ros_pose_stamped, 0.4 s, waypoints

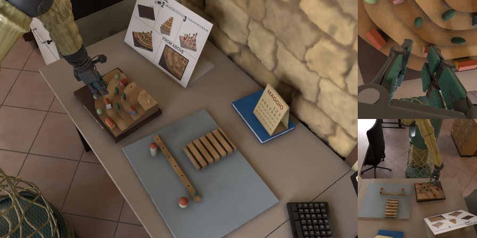R 646 89 117, 23 -7 -97, -27 -96 1, 27. Base. Camera 427 -886 1217, 30 51 -81, 86 -51 0
pose: {position: {x: 0.6462, y: 0.0889, z: 0.1167}, orientation: {x: 0.983, y: -0.134, z: 0.122, w: 0.020}}
gripper: {position: 0.0266}
base: {forward: 0.0000, left: 0.0000, turn_left: 0.000}

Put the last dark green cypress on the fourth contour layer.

pose: {position: {x: 0.6795, y: -0.0694, z: 0.1300}, orientation: {x: 0.977, y: -0.173, z: 0.123, w: 0.027}}
